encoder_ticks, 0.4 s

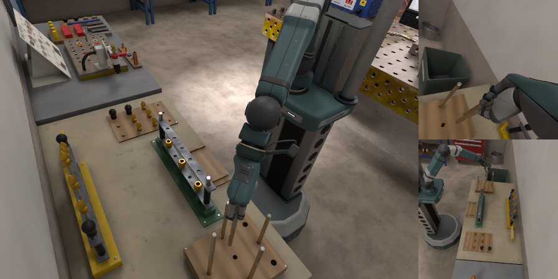R joints -31 32 88 20 0, 615 357 286, 4 2 -100, 85 52 5, 3, tips 15 35 124, 24 52 125, 6 55 126. Torso joints 628. Base. Camera 881 586 837, -43 -59 -69, -83 55 5
1690,2416,3054,2271,2048,3,15,35,124,24,52,125,6,55,126,628,0,0,2048

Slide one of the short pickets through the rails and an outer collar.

1773,2403,2996,2342,2047,0,15,43,122,23,49,124,6,51,123,628,0,0,2048
